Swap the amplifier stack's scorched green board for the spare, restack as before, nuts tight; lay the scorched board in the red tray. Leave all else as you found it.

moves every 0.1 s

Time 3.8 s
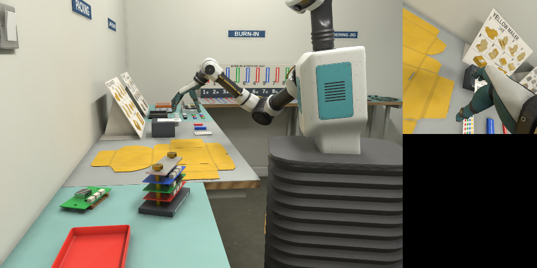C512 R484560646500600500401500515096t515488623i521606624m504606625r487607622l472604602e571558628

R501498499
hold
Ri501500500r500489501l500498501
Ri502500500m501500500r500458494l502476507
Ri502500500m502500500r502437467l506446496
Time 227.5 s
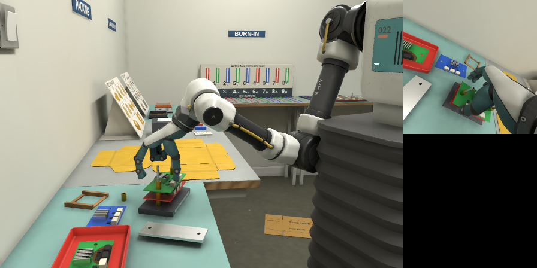C512 R476568454498600499403499523072t515503625i524591625m507591625r490540566l478539559e569558468

R493467496
R480477493
R466488488
R454496485
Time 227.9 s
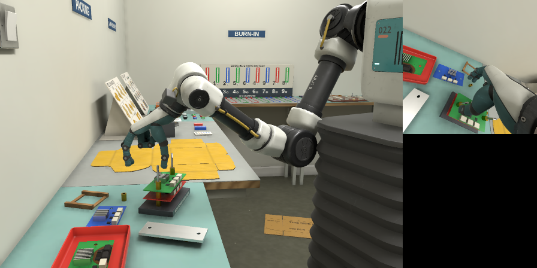C512 R467561451499600499403499523072t515503625i524591625m507591625r490540566l478539559e559554465

R451505484500498500500
R452516484501495501500
R462529487501490502500
R472541490501486504500
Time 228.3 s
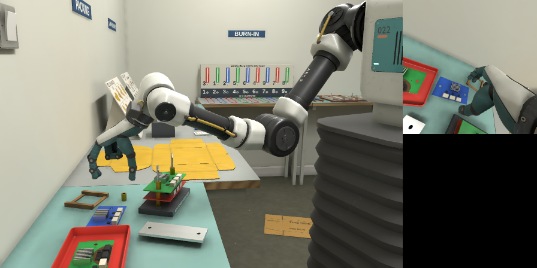C512 R449569445499600500401499514072t515503625i524591625m507591625r490540566l478539559e548546463

R484545495501484504500
R493541497501486504500
R499528498500490503500
R502515499
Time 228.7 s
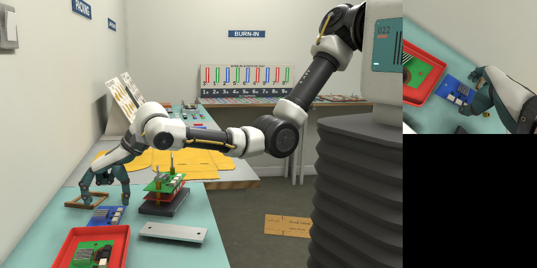C512 R445583444495600500400495498072t515503625i524591625m507591625r490540566l478539559e549548466

hold
hold
hold
R500507500
R499516500501501500500
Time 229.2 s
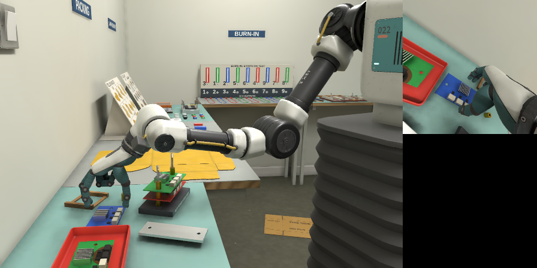C512 R445584444494600500400494498072t515503625i524591625m507591625r490540566l478539559e549548467

R500519500
R501513499
R502507500
R502502500
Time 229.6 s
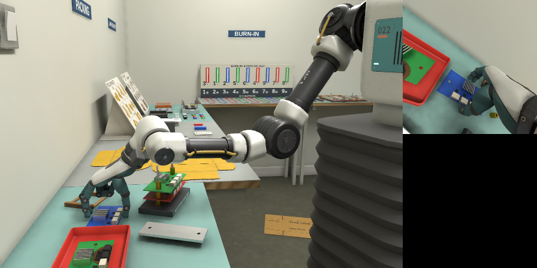C512 R445591445495600501400495498072t515503625i524591625m507591625r490540566l478539559e549548466

hold
hold
Rt500511500i500488500m500488500
hold
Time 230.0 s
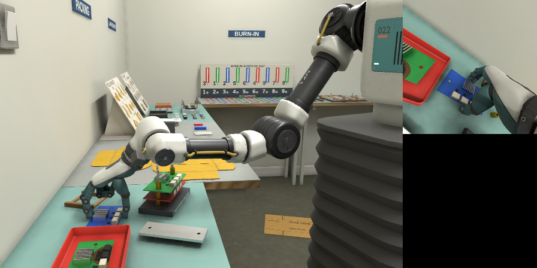C512 R445591445495600501400495498061t515508625i524584625m507584626r490540566l478539559e549548466

Rt500510500i500489500m500489500
Rt500499500i499500500m499500500
Rt500506500i499498500m500498499r500500499l501500499
Rt501514499i499495500m500495499r500500497l501500497
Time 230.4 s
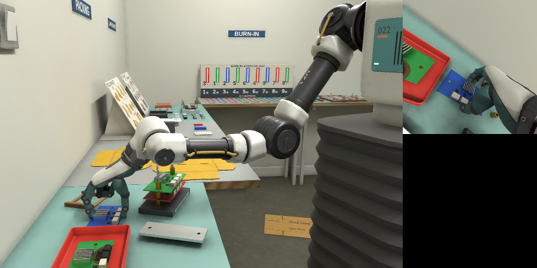C512 R445591445495600501400495498057t515510625i524582625m506582625r490540566l479539559e549548466

Rt501518498i499492499m500492498
Rr500500497l501500497
R501495499t501518498i499490499m500490498r500500497
R501488499i500490499l500500498
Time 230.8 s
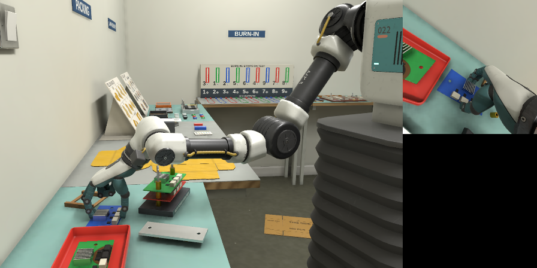C512 R445590445495600501400495498055t515511625i523581625m507581625r490540562l479539555e549548466

R501476499500501501500r500500497l500500498
R502464500500502501500l500500498
R505453502500504500500r500501497l500501498
R509445505500506500500
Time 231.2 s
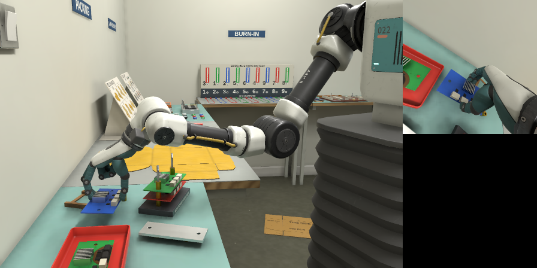C512 R446576445494600501400494502055t515511625i524581625m507581625r490540558l479540553e549548466

R517444509500507500500
R526448516500507500500r500501498l500501499
R537459523500507500500
R546474529500507499500
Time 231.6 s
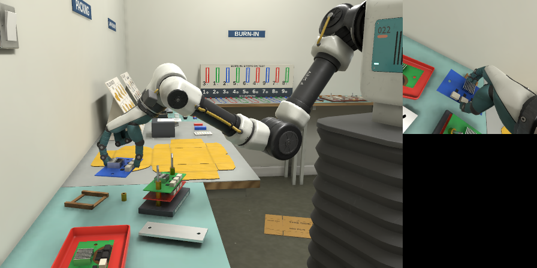C512 R456559452493600501401493512055t515511625i524581625m507581625r490541557l478541552e551549467

R550487532500507499500t500518498r500501499l500501499
R551494533501507499500
R547498530501507500500
R539502524500506499500
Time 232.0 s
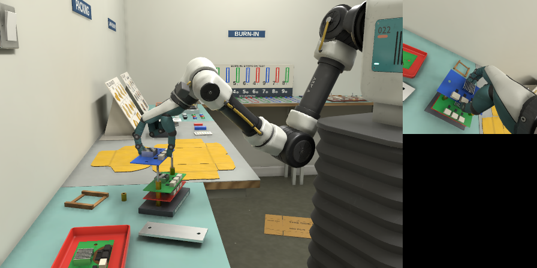C512 R474557464493600502402493521055t514511625i524581625m507581625r490542556l478542551e562557475

R526503516500504499500
R513502508
hold
hold
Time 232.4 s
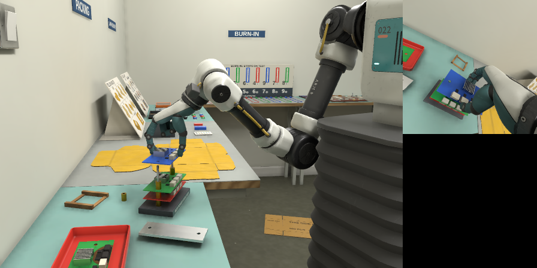C512 R479558467494600502403494523055t514511625i524581625m507581625r490542556l478542551e567559479

hold
R501498499
hold
R501499500
R501501500
R501503500
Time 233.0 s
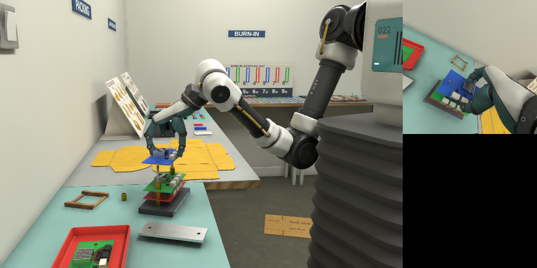C512 R479558468495600502403494523055t514511625i524581625m507581625r490542556l478542551e567559479

R501504499t502518498r499501500
R501504499
R501504499
R501502500
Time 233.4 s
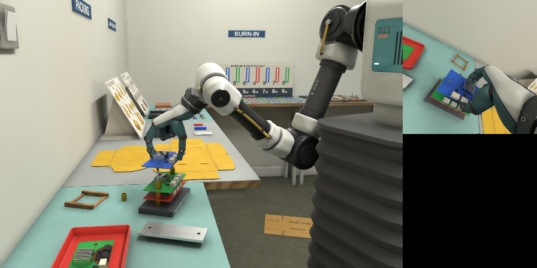C512 R479561468495600502403494523055t515511625i524581625m507581625r490543556l478542551e568560480

hold
R501499500
hold
hold
R502499499
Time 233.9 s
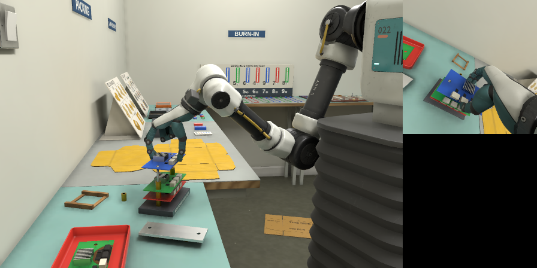C512 R479561468495600502403494523055t515511625i524581625m507581625r490543556l478542551e568560480

R502500498
R502502498
R501503499
R501504500
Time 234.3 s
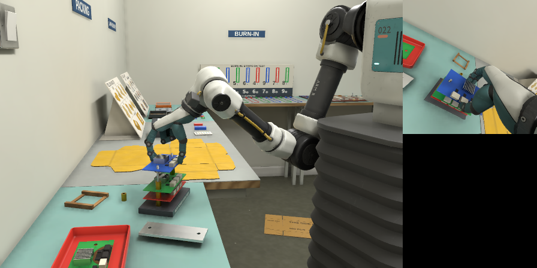C512 R479563467495600502403494523055t515511625i524581625m507581625r490543556l478542551e569560480

R501503500
R501502499
hold
hold
hold
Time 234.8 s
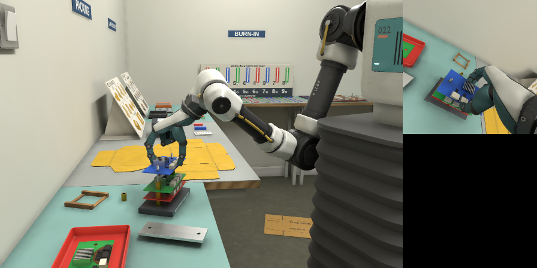C512 R479564467495600502403494523055t515511625i524581625m507581625r490543556l478542551e570560480

R501506500
R501514500
R502516500
R501510499
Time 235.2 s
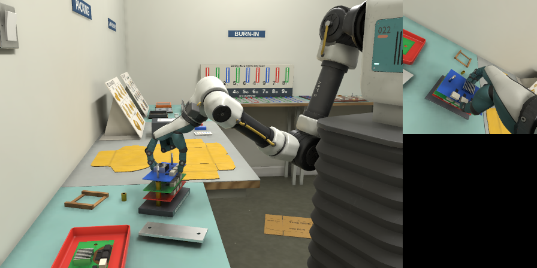C512 R479569468495600502403494523055t515511625i524581625m507581625r490543556l478542551e572561481

R501504499
hold
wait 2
Rt500514499i499493500m499493499
Rt500505500i500498500m500498500
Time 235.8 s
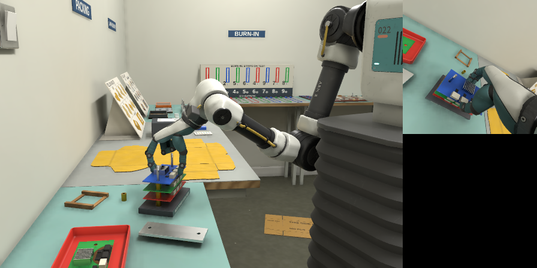C512 R479570467495600502403494523055t515511625i524581626m507581625r490543556l478542551e573561481

Rt500499500i500501500m500501500
Rt500497500i500503500m500503500
Rt500495500i500505500m500505500
Rt500492500i500509500m500508500r500498504l501498503
Rt500495500i500506500r500499503l501497504
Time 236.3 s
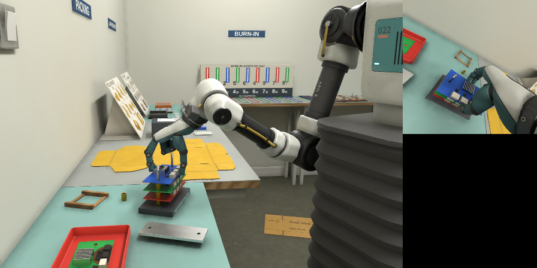C512 R479570467494600502403494523067t515505625i524587626m507587625r490542557l478542552e573561481

Rr500498507l500499503
Rt500501500l500499502
Rr500500504l500500502
R501496499r500500502
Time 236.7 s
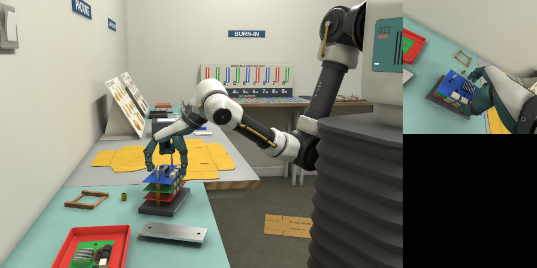C512 R479570467494600502403494523072t515503625i524590626m507591625r490540564l478540555e573561481

R501488499r500500502l501500502
R501480499
R501483500l500500502
R501491500r500500501l500500502
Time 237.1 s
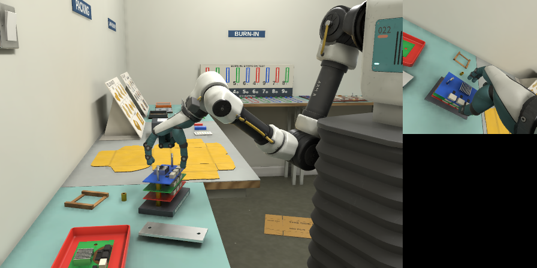C512 R479565467494600502403494523072t515503625i524590626m507591625r490540566l478539558e570561481

hold
hold
R500495507t500504500i500495500m500494500
R499492516t500510500i500489500m500488500
